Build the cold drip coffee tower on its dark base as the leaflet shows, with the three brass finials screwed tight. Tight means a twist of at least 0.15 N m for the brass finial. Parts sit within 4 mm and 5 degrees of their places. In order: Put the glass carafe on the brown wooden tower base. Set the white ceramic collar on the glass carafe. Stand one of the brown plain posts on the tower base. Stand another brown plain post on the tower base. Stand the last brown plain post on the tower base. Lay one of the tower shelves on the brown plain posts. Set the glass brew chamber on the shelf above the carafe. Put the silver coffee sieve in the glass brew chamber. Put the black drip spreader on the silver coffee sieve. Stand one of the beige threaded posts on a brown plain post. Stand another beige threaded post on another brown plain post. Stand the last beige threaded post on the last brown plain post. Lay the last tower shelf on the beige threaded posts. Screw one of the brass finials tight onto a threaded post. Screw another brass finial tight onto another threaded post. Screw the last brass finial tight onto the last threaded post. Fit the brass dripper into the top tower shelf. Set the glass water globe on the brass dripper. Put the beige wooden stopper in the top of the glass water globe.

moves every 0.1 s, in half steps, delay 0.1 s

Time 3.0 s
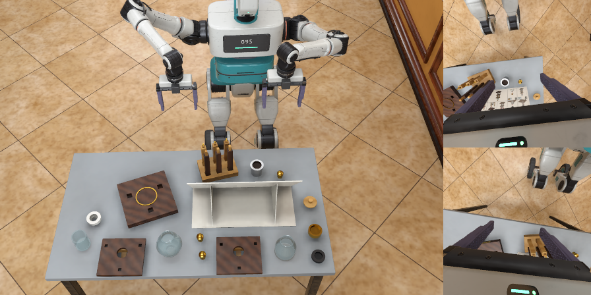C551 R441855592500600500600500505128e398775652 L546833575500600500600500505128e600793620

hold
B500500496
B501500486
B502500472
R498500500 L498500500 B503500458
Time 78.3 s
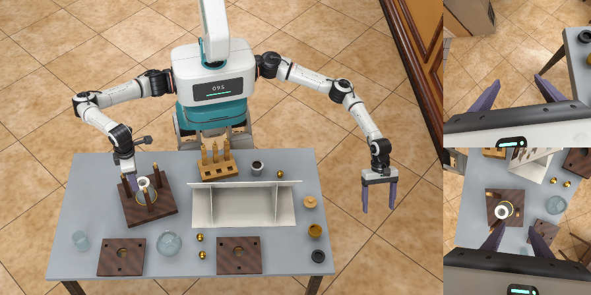C551 R405850489501600501522501402064e364804547 L641897492507586450401500485096e609834595

R463542414496510502500
R467550423498510502500
R470558431498508502500
R475568442496508502500
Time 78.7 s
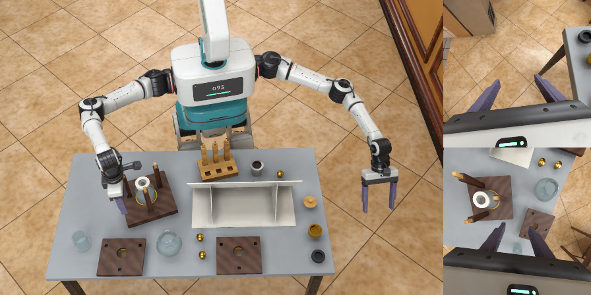C551 R398859474501600501515501401064e370806541 L641897492507586450401500485096e609834595

R478576448498510502500
R482586456498510502500
R487592467498508502500
R490590479498508500500
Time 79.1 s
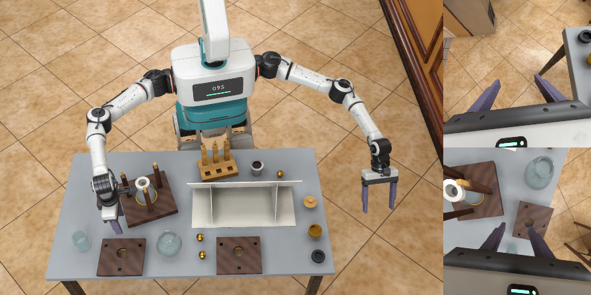C551 R393875462501600501508501400064e376812535 L641897492507586450401500485096e608834595

R493584487498508500500
R497562492498506500500
R500538496
R500518498
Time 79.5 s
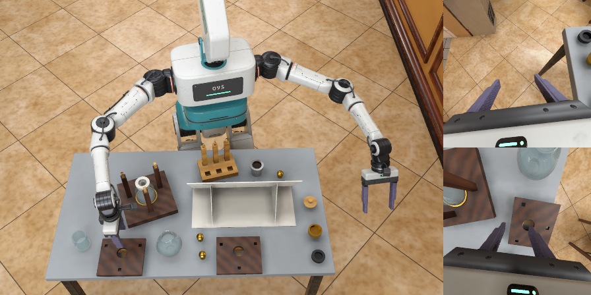C551 R392893459501600501503501400064e378820532 L641897492507586450401500485096e608834595

hold
R500500500
hold
R500502500
R498512502
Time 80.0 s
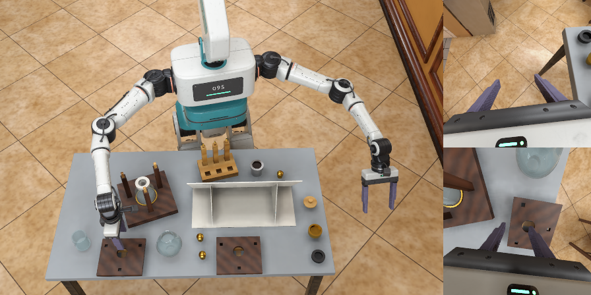C551 R392895459501600500502500400064e378821532 L641897492507586450401500485096e608834595

R498524502500500502500
R498538502
R500544502
R500536500
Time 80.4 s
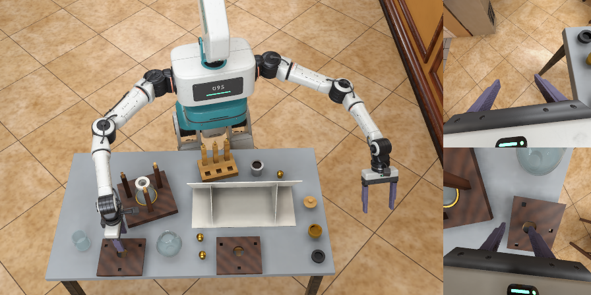C551 R391902459500600500502500400064e378824532 L641897492507586450401500485096e608834595

R502524500498502500500
R500512498
R498504500500500500500
hold
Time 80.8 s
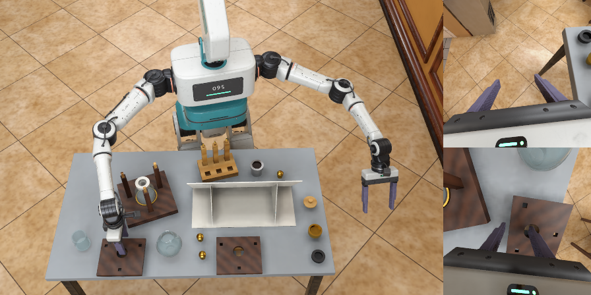C551 R391906459500600499501499400064e378825532 L641897492507586450401500485096e608834595

R502500500
R500500500500500500460
R500500500500500500460
R500500500500500500460
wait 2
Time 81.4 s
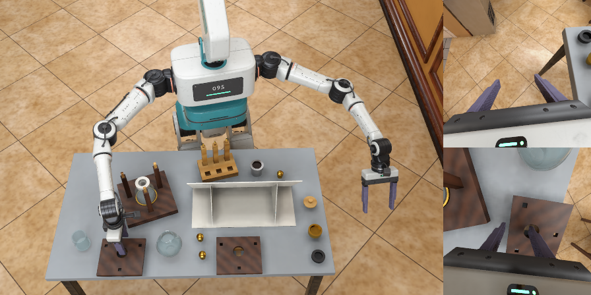C551 R392906459500600499502499400054e379825532 L641897492507586450401500485096e608834595

R500500500500500500460
R500500500500500500490
R500500500500500500490
R500500500500500500490
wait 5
R500482500
R500460502500498500500
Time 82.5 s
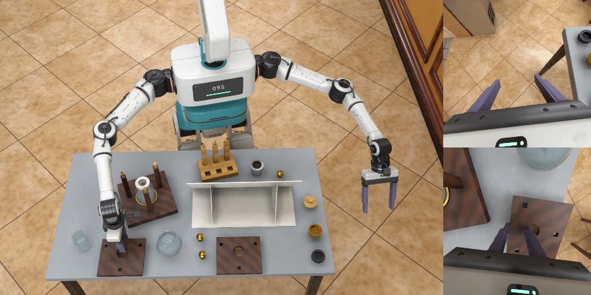C551 R392906459500600499502499400043e379825532 L641897492507586450401500485096e608834595

R502432502498496500500e489464507
R502412504500492500500
R501404510500490500500
R503404516500492500500
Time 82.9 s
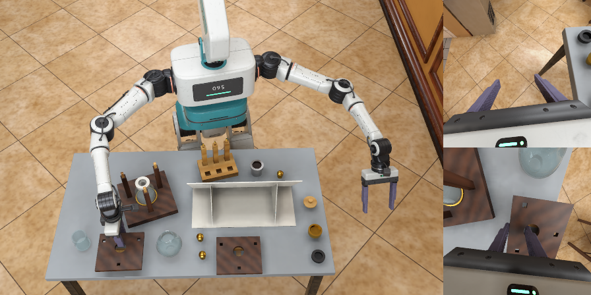C551 R392893460500600500505500400043e377819533 L641897492507586450401500485096e608834595

R504406524500492500500
R507410531500490500500
R508414541500490500500
R512420551500492500500
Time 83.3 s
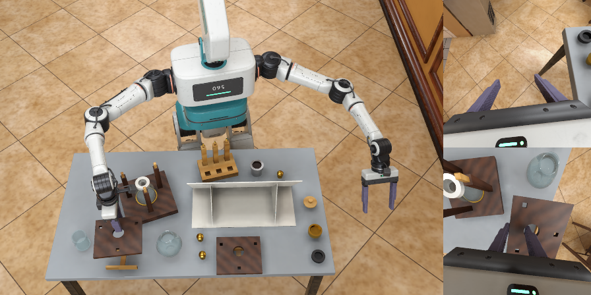C551 R393870466500600499514499401043e371809539 L641897492507586450401500485096e609834595

R513432557500492500500
R513444561502492498500
R514454567502492498500e469486537
R517462576502492500500
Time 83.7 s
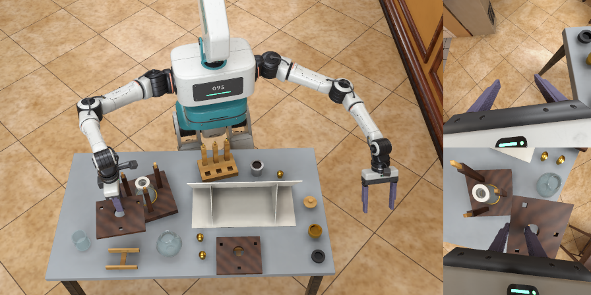C551 R395855479500600499520499402043e364806547 L641897492507586450401500485096e609834595

R519470586500492500500
R520478592500490498500
R522484596502490498500
R522492596502490498500
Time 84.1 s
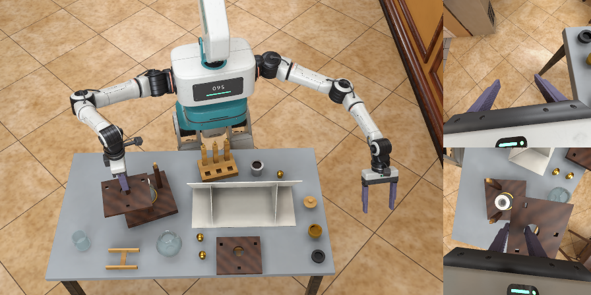C551 R399850496500600498526498403043e357807555 L641897492507586450401500485096e608834595

R520504590502492500500
R519516580502492500500
R514530564502492498500
R510538545502494498500
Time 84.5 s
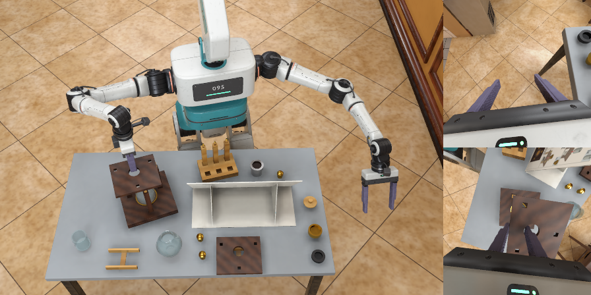C551 R403850515499600498532498405043e351811563 L641897492507586450401500485096e608834595

R508538525
R503530508
R502516502
hold
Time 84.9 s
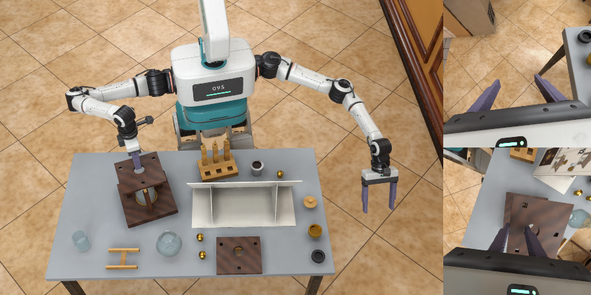C551 R404858522500600499535499406043e349815567 L641897492507586450401500485096e608834595

hold
hold
R500502500
R500506500
R500510500500500502500
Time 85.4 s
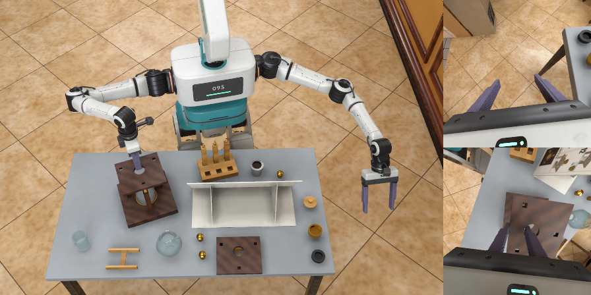C551 R405859522500600499535499406043e349816567 L641897492507586450401500485096e608834595

R500510500
R502510500
R500510500
R500510500498500500500
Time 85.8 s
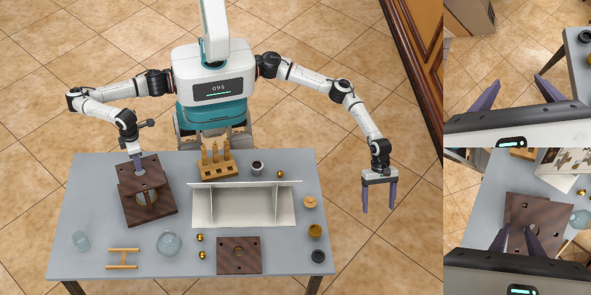C551 R405861522499600500535500406043e349816567 L641897492507586450401500485096e609834595

R500508500
R500508500
R500510500
R500510500
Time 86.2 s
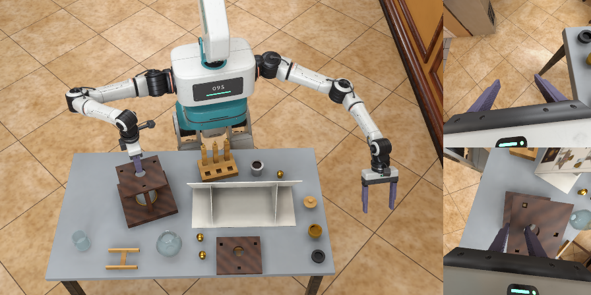C551 R405864522499600499535499406043e348817567 L641897492507586450401500485096e608834595

R500510500
R500510500
R500510500
R500508500
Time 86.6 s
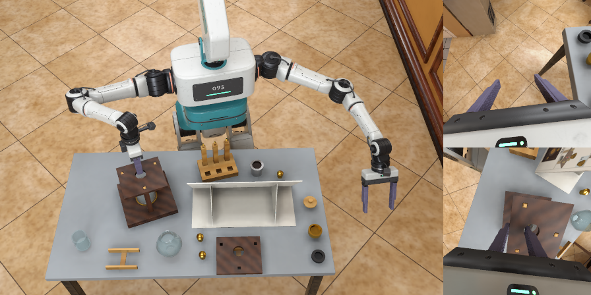C551 R405867522499600499535499406043e348818568 L641897492507586450401500485096e608834595

R502508500
R502510500
R500510500
R500508500
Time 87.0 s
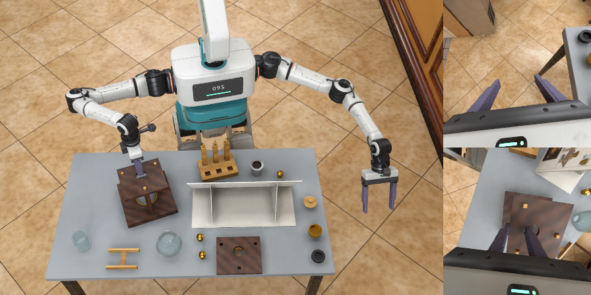C551 R405869522499600499535499406043e348818568 L641897492507586450401500485096e608834595

hold
hold
R500500500500500500500
hold
hold
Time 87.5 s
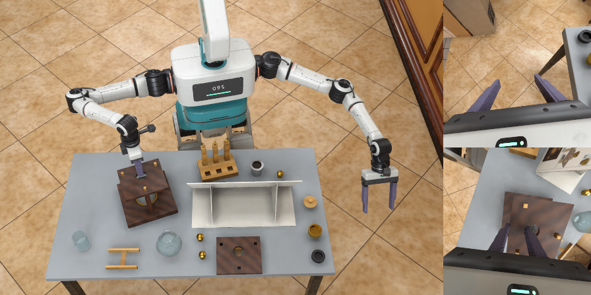C551 R405869522500600499535500406043e348818569 L641897492507586450401500485096e608834595

hold
R500500500500500500519
hold
hold
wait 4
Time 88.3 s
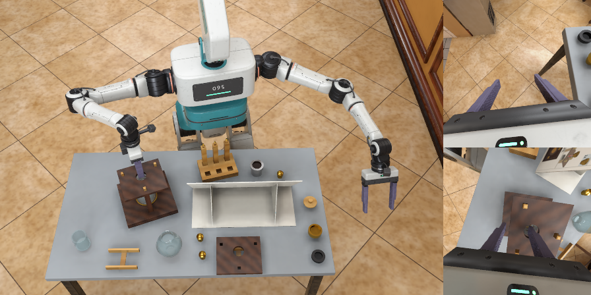C551 R405869522500600499535499406062e348818569 L641897492507586450401500485096e608834595

hold
R500480500500500502500
R498460498
R496442496500496502500
R491434491500494502520
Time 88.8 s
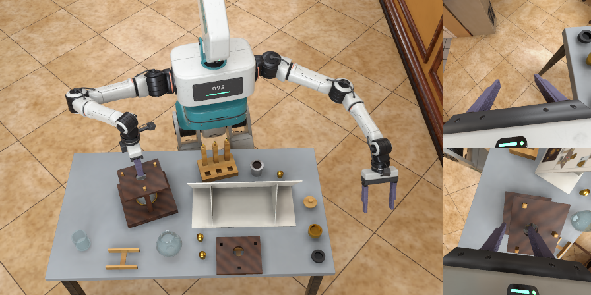C551 R405865522499600499535499406062e348817567 L641897492507586450401500485096e608834595

R482442480498490504500
R471460467498486504500
R458478452497484506500
R447494441497482508500
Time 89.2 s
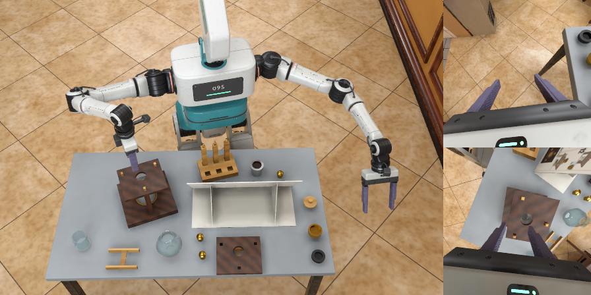C551 R399852516497600498544499410076e350814564 L641897492507586450401500485096e609834595

R438510430497480508500
R433522422495478508500
R431532420493476507500
R431538420493474507500e502500496
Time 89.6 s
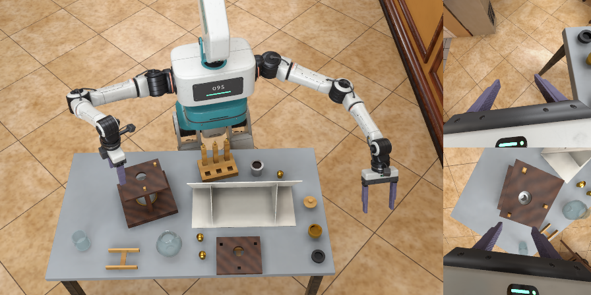C551 R387854502493600495556500417082e351814562 L641897492507586450401500485096e609834595

R431542420493474509500
R433544420491476509500
R435548422491476507500
R435548422491474507500
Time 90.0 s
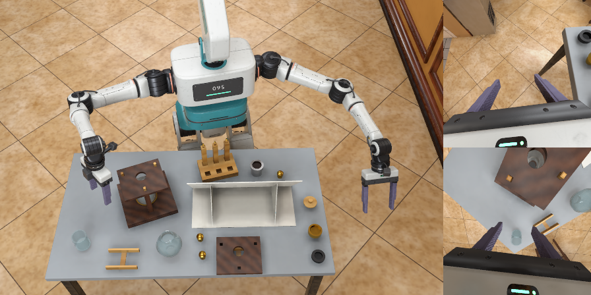C551 R372863485489599490571500429082e353814559 L641897492507586450401500485096e609834595

R434552424491474507500
R436554424489476507500
R444554431490478505500
R453554444492480505500
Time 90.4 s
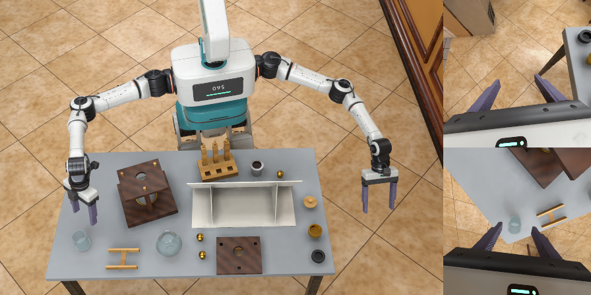C551 R358874468488598482583500444082e356816554 L641897492507586450401500485096e609834595

R469546463494486503500
R486534481
R495518492
R498506496498500502500
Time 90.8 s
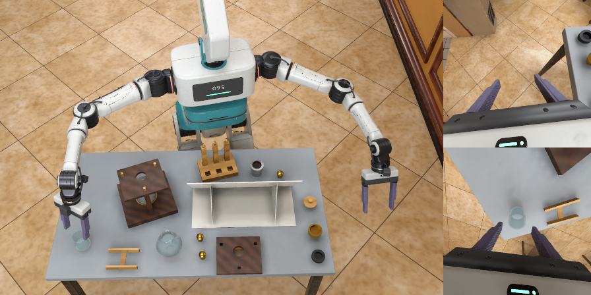C551 R351884459489597478588500453082e359819549 L641897492507586450401500485096e609834595

hold
hold
R498518502
R496538504
